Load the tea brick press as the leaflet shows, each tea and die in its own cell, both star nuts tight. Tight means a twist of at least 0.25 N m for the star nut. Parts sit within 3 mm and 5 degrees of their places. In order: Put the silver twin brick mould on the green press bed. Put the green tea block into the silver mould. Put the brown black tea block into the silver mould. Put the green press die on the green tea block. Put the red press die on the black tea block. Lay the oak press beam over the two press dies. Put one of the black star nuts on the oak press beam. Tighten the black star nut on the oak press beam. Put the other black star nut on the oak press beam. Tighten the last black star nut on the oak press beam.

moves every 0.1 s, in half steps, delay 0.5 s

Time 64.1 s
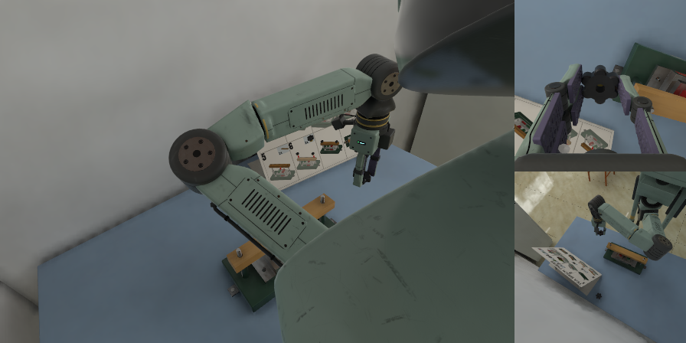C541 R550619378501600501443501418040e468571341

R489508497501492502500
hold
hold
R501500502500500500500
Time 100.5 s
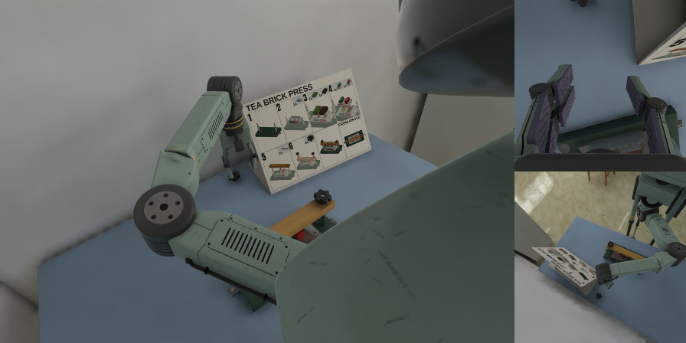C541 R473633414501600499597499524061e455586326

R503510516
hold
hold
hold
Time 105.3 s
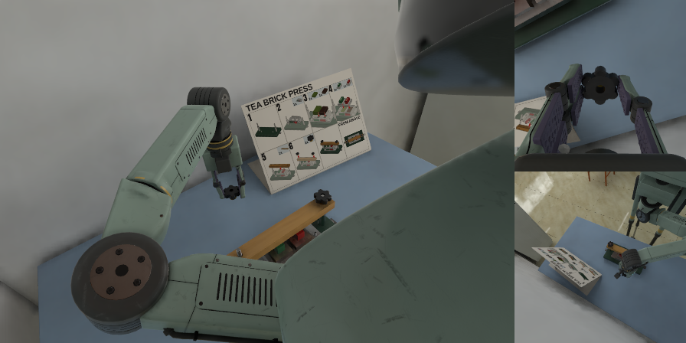C541 R470624379500600500403500476040e454573290

R508488451499428498500e511502455
R506492452499428498500e519492452
R506494452497430499500e519492454
R508494451497430499500e516502455
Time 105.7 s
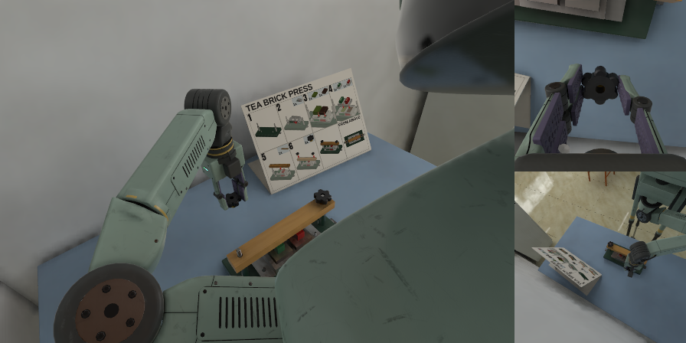C541 R472620368500600500429500429040e456572280

R508498451500428500500e523496451
R506502452500426500500e522500449
R506504452500430500500e519510452
R505508456499434498500e526502454
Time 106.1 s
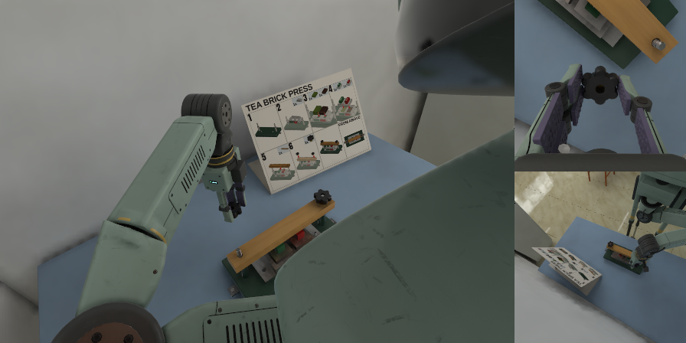C541 R473618358500600500476500403040e460569269

R505512461499442498500e533488456
R504512474498460501500e525486471
R504512484500478500500
R500508494500492500500
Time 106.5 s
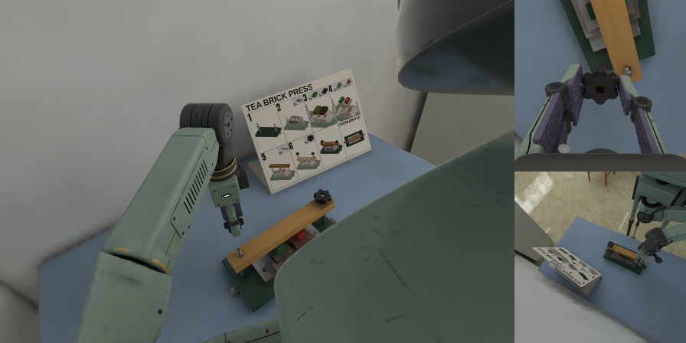C541 R475617347500600500529500404040e464569258

hold
hold
hold
R501500502
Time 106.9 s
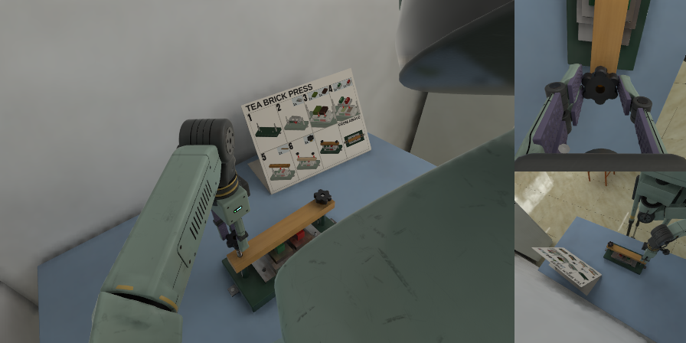C541 R476619339500600500565500424040e470568249

R501504502
R501508502
R500510500
R500510500
R500512500
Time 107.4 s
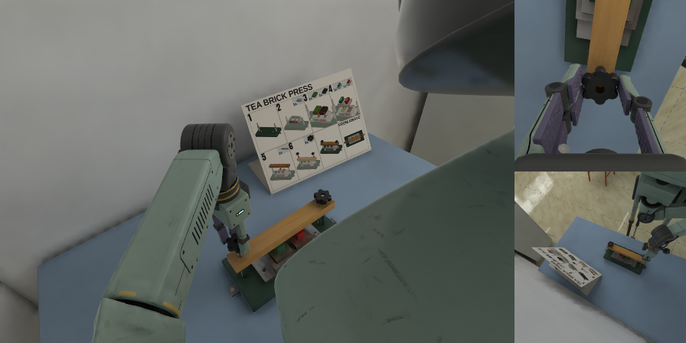C541 R476620339500600500568500427040e471568248

R500512500
R500512500
R500512500
R500510500
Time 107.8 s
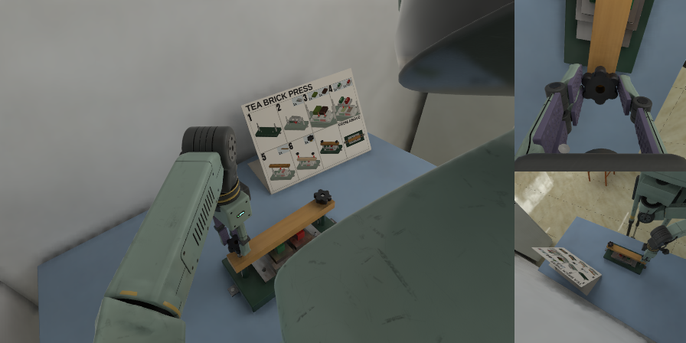C541 R476622339500600500568500427040e470569249

R500510500
R500510500
R500500500500500500500
hold
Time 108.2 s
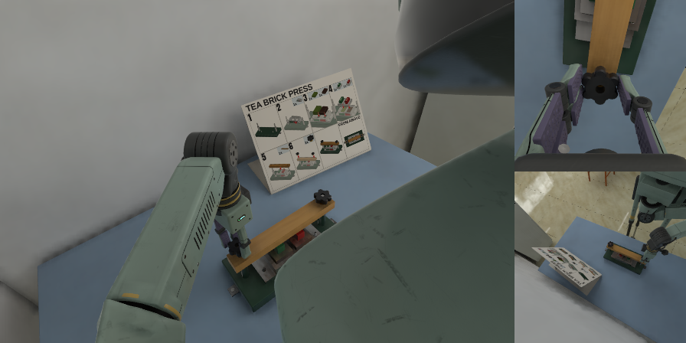C541 R476625339500600500568500427040e470569249

hold
hold
hold
hold
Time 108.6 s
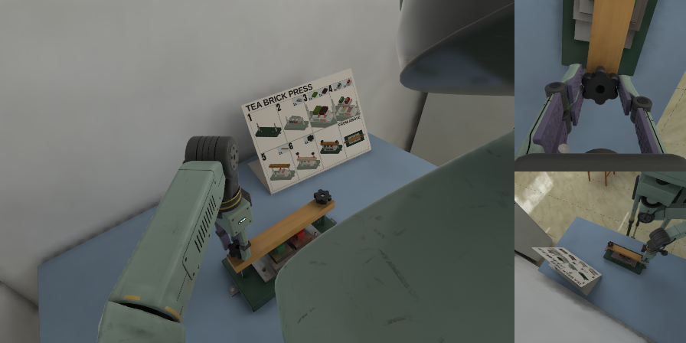C541 R476626339500600500568500427040e470570248

R501500502500506500500
R501500502499544498500
R501500502499586498500
R501500502500608500500
R501500502500608500500
R499500503499608498500e482532510
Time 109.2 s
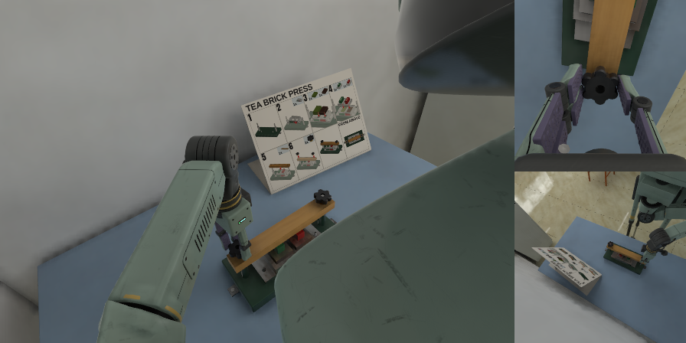C541 R476626339500600500568500426040e470570249

R499500504499612498500e495506504
R499500504500612500500e495506506
R499500504500610500500e499500503
R499500504500612500500e502492499
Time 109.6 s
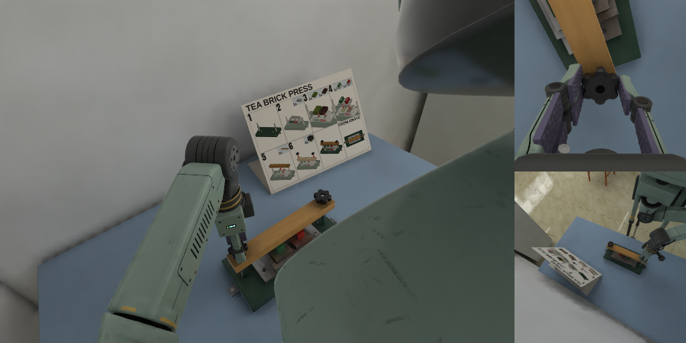C541 R476626338500600500513500401040e465578250

R500500506500612500500e497500503
R500500506500610500500e498498501
R502500506502610499500e499502503
R502500508502610499500e497502505
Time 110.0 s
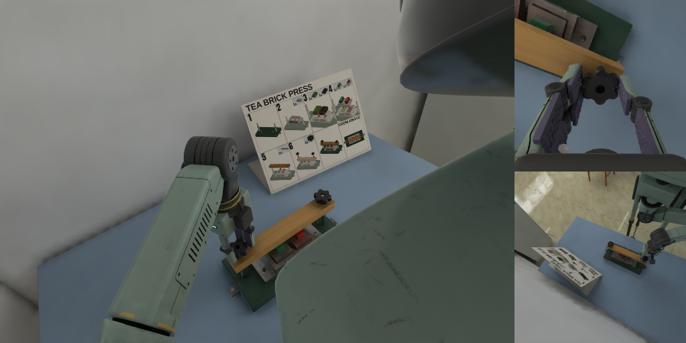C541 R476626338500600500437500422040e463583251

R502500508502612499500e501494502
R504500507502612499500e499500503
R504500507502612499500e497506503
R504500507501612497500e499502503
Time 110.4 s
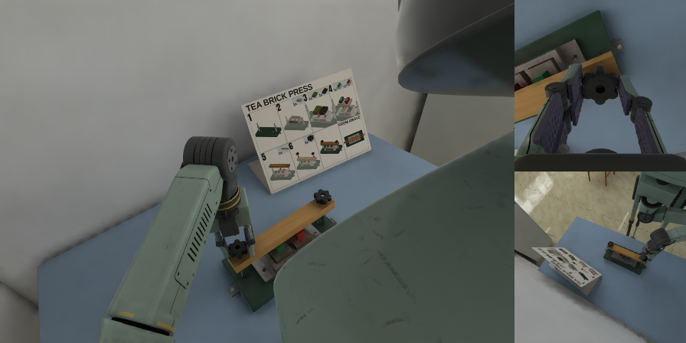C541 R476626338500600499400500491040e463582250

R506500506501610497500e501496502
R506500506501612497500e500498500
R506500505501612497500e501498502
R506500505499612498500e494508506
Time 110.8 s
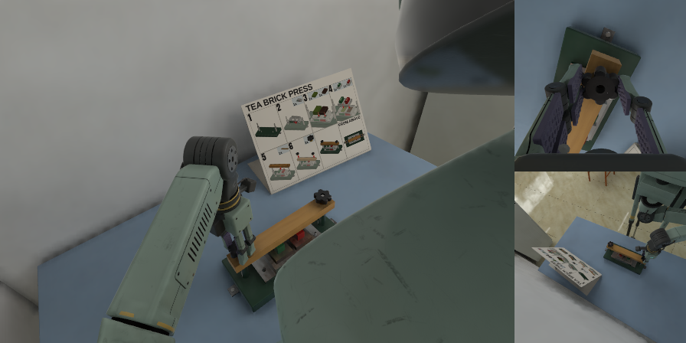C541 R476626338500600499426500567040e463582250

R506500505499610498500e497502503
R507500502499610498500e497504503
R507500502499610498500e497504503
R505500503499610498500e488522508
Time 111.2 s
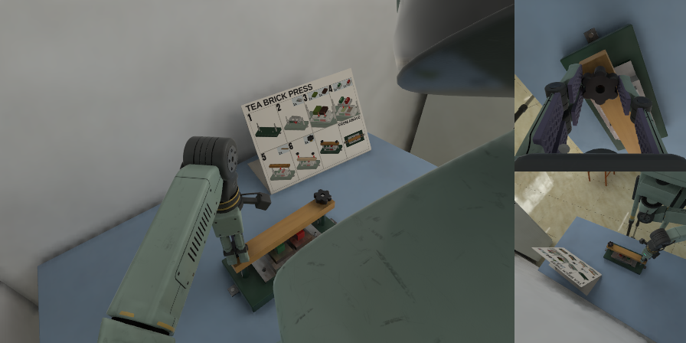C541 R475627338499600500497500600040e464582250

R505500503499604498500
R504500501499566498500
R504500501500524500511
hold
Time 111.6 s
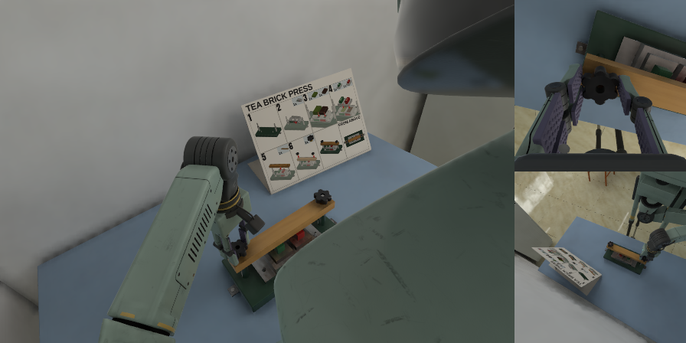C541 R476627339499600500571500571040e463583251

hold
hold
hold
hold
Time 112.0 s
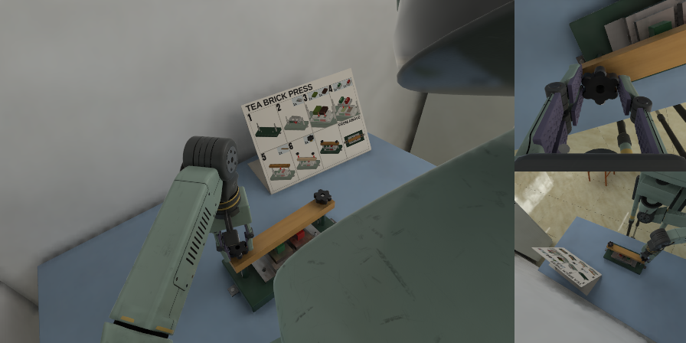C541 R476627339500600500598500520040e460589253

R500500500499454498500
R500500500499408498500e524446482
R500500500500392500500
R500500500500390500500
R500500500500386500500
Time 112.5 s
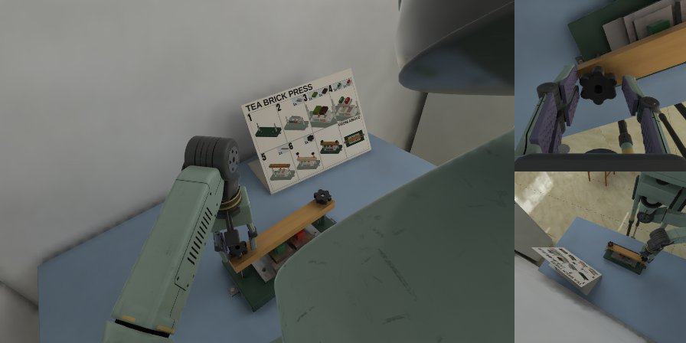C541 R476627339500600500598500519051e460589253

R500498500500390500500e521462493
R500498500500390500500e507488496
R500500500502390499500e499506498
R500500500500388500500e499502498
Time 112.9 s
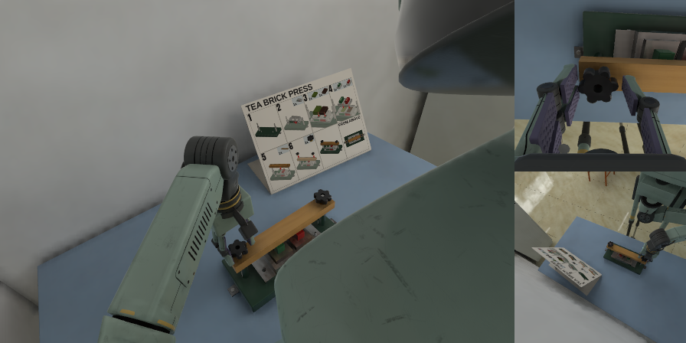C541 R476627339500600500575500566051e464580250

R500500500500388500500e502498499
R500500500500386500500e502498499
R500500500500390500500e499502498
R500500500500388500500e496506501
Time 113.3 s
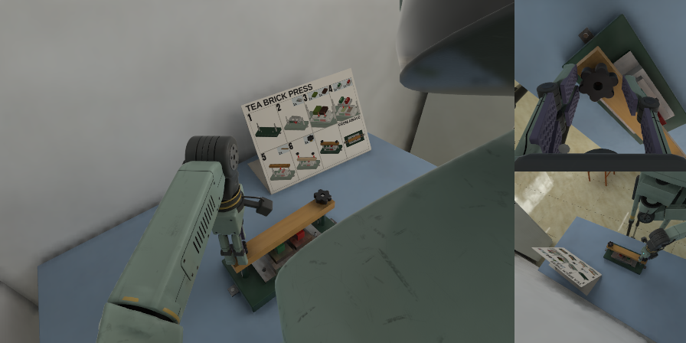C541 R476626339500600500500500600051e468572249

R500500500500388500500e502496499
R500500500500386500500e504494499
R499500498500388500500e498504501
R500500500500388500500e494510500
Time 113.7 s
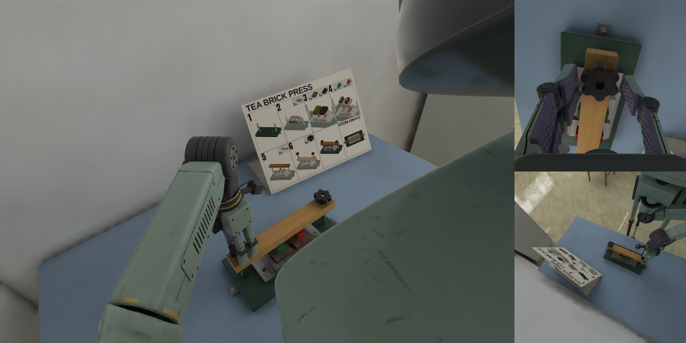C541 R476627339500600500426500567051e469572249

R500500500500388500500e498504501
R500500500500388500500e500500500
R500500500500394500480e504494499
R500500500500434500500
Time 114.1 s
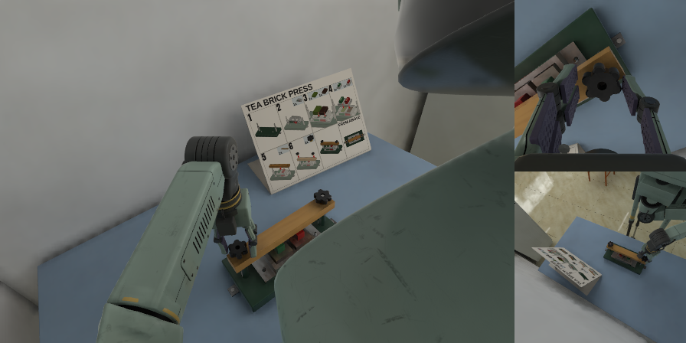C541 R476627339500600500401500489051e469572249

Re500500500
hold
R501500504500508500500
R501500504500548500500
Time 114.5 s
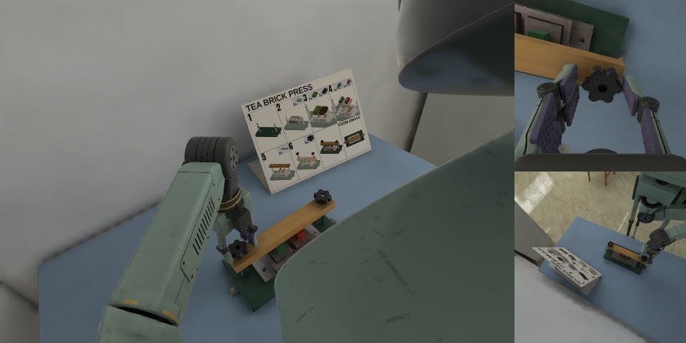C541 R476627339500600500441500419051e468573249

R501500504502590499500
R501500504502610499500
R501500504502614499500e484534509
R502500506502614499500e492516507
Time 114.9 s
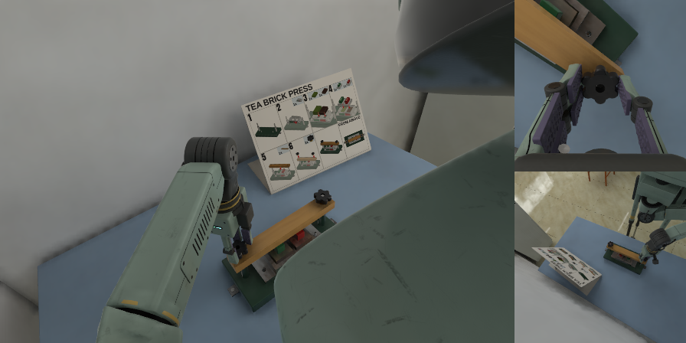C541 R476627338500600500467500405040e469572249

R502500506500616500500e495506504
R502500506499616498500e499496503
R504500505499614498500e497502503
R504500505502616499500e498504501
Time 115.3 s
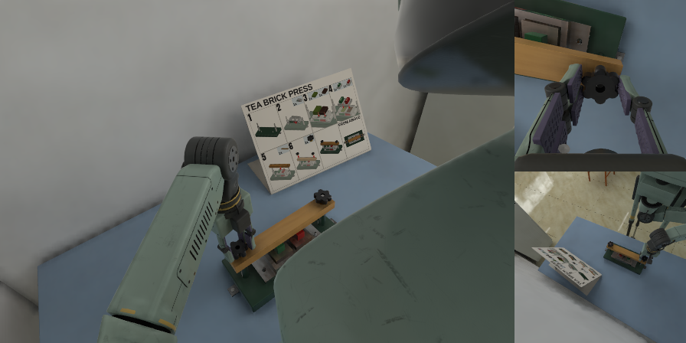C541 R476627338500600499423499436040e464581250

R504500505501618497500e502496499
R504500505501616497500e499502503
R504500505501616497500e497506503
R504500505499616498500e501494502
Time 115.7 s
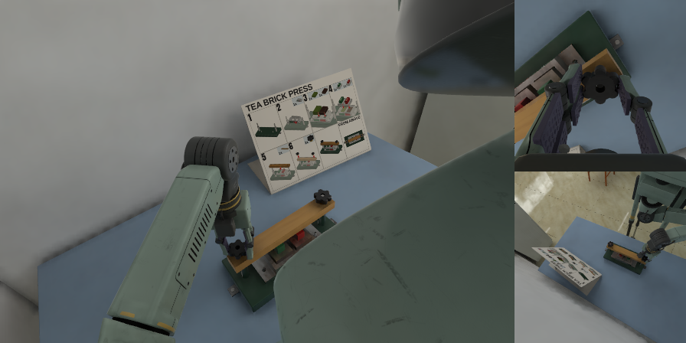C541 R476627338500600499401500513040e463582251

R504500505499614498500e497500505
R504500505499616498500e495506504
R503500503499618498500e497502503
R505500503500616500500e500498500
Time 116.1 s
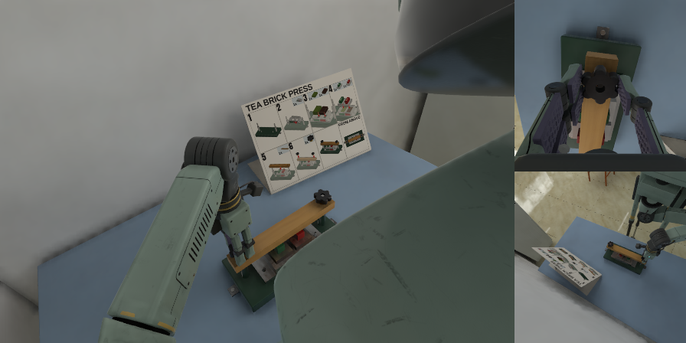C541 R476627338499600500443500582040e463582250

R505500503500614500500e500498500
R503500503500614500500e488522510
R503500503500608500500
R503500503500570500500
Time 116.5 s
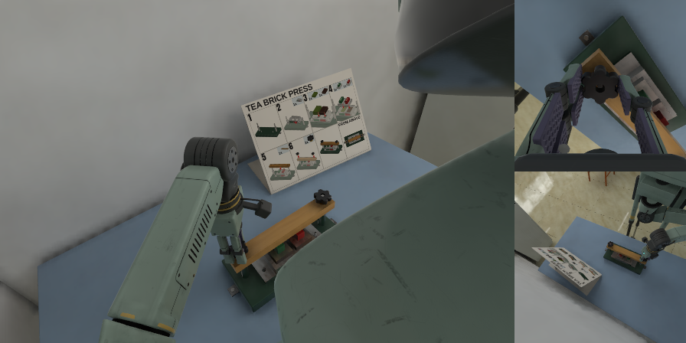C541 R476627338500600500523500597040e463583250

R503500503500526500511
hold
hold
hold
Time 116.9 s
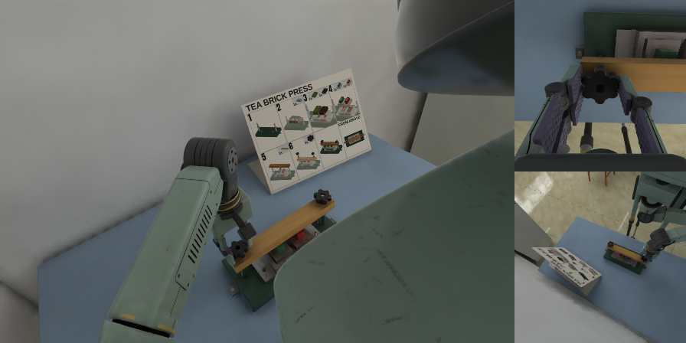C541 R476627338500600500588500548040e463585251

hold
hold
R500500500500454500500e514468491
R500500500500406500500
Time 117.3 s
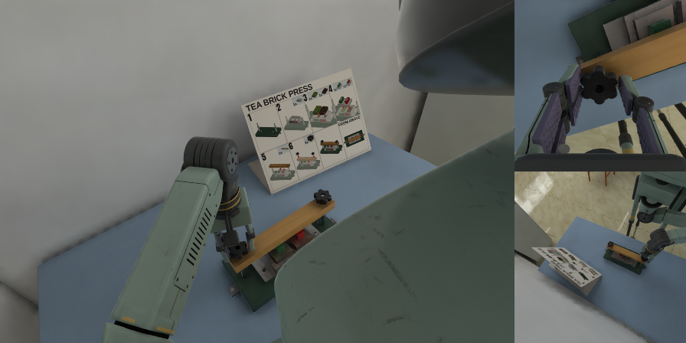C541 R476627339500600500598500519046e460590253

R502498499500390500500
R500500500500388500500e531436486
R500500500500390500500
R499500498502386499500e519470494
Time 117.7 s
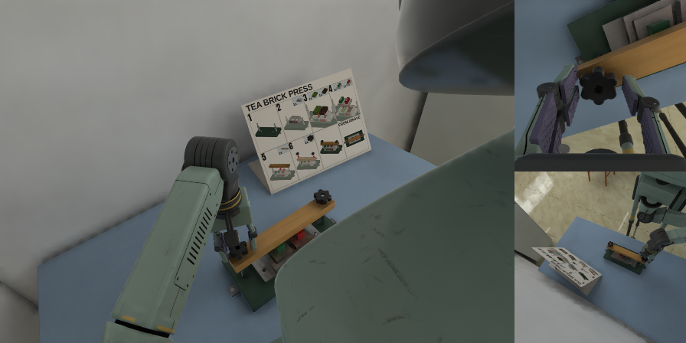C541 R476627339500600500597500522051e460589253

R500498500502386499500e505496494
R500500500502388499500e499504498
R500500500500388500500e498502501
R500500500500390500500e496506501
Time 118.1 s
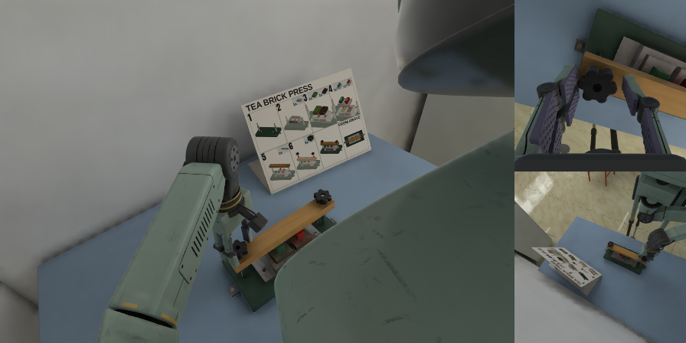C541 R476627339500600499550501586051e466577250

R500500500500388500500e502496499
R500500500500390500500e502496499
R500500500500388500500e497504499
R500500500502390499500e496512499
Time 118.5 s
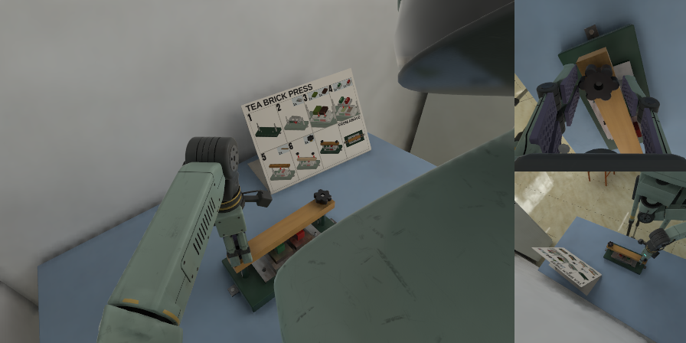C541 R476627339500600500469500595051e468573249

R500500500500388500500e502496499
R500500500500388500500e502496499
R500500500500388500500e500502500
R500500500500390500500e500500500
